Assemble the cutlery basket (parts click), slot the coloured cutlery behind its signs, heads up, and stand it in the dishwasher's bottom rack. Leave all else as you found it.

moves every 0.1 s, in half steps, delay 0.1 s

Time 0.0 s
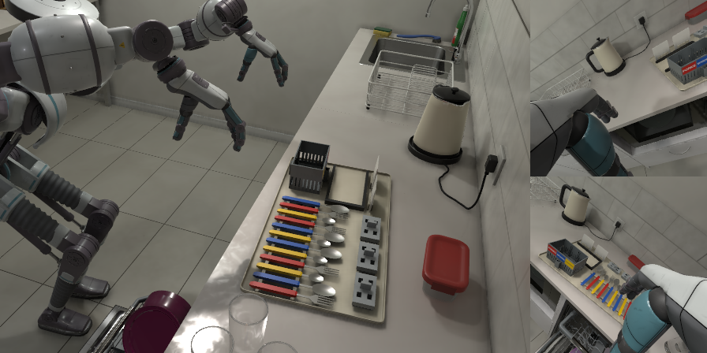C534 R474635489500600499599500488119t521486652i530630654m506630655e343591445 L507657636500600500401500510119t522514652i530370654m506370654e436652732

hold
R500494500 L500494500e504508495
R497480500e496482502 L500482500e509516485
R497464500e495464504 L498464499e513512477
R497452500e494452505 L497452500e512502474
R499442502e494446508 L497442500501500498500e515494471
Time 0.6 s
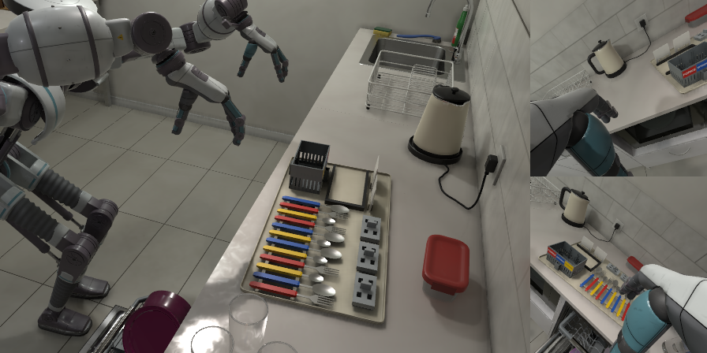C534 R474630489500600499599500488119t521486652i530630654m506630655e343588446 L507652636500600499401500510119t522514652i530370654m506370654e438654730

R500446500e497450508 L500448500e512490474
R500456500e496454505 L501456498e509484479
R501460498e495456504 L501458498e506480482
R501462498e496458505 L501460498e505482484
R500464500e498460503 L500464500e504482485
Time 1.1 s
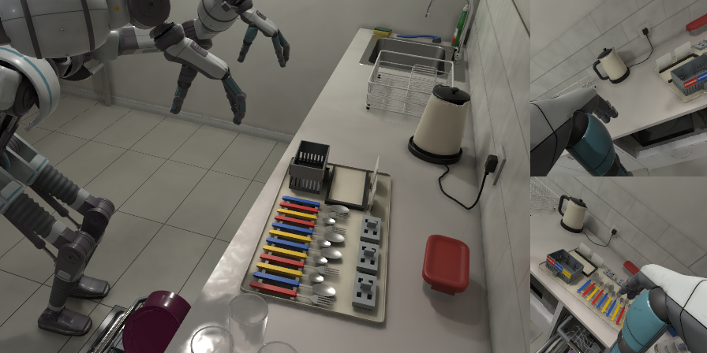C534 R474617489500600499599500488119t521486652i530630654m506630655e342574447 L507638636500600500401500510119t522514652i530370654m506370654e441651723

R502464501e498460503 L500466500e503484482
R502464501e498458503 L502464501500500500500e505486481
R503472500e499460502 L502472501e503492480
R503484500e500470500 L501486498e503504480
R503496500 L501498498e503508487
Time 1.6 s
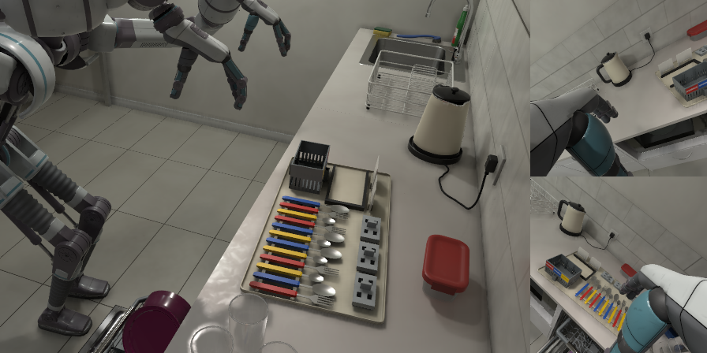C534 R474608489500600499599500488119t521486652i530630654m506630655e341564448 L507630636500600499401500510119t522514652i530370654m506370654e442647719

Le502506494
hold
hold
hold
Rm500499500
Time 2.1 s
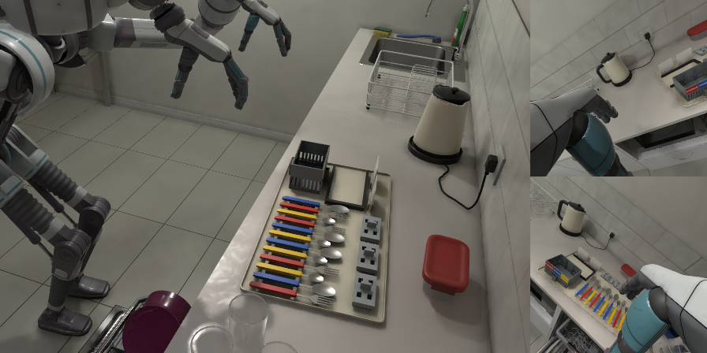C534 R474608489500600499599500488119t521486652i530630654m506630655e342562448 L507630636500600500401500510119t522514652i530370654m506370654e442649717

R500500500i497500500m500482500
Ri494500500m500450485
Ri493500499m502433457
Ri494500499m503445442
Rm503474455
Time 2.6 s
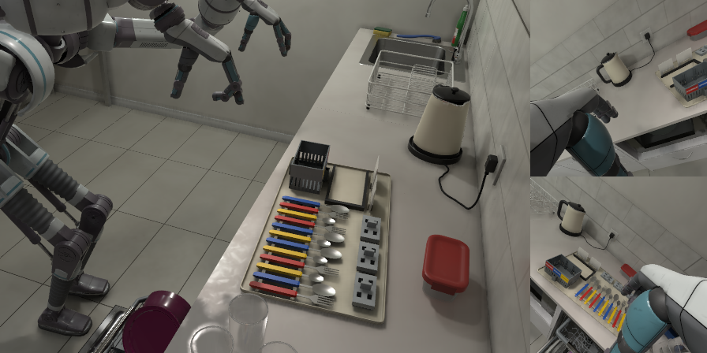C534 R474609489500600499599500488092t521486652i524629653m506569627e342562448 L507630636500600500401500510119t522514652i530370654m506370654e442649717

Ri499500500
Rm500499493
hold
hold
B503499497
B512494488
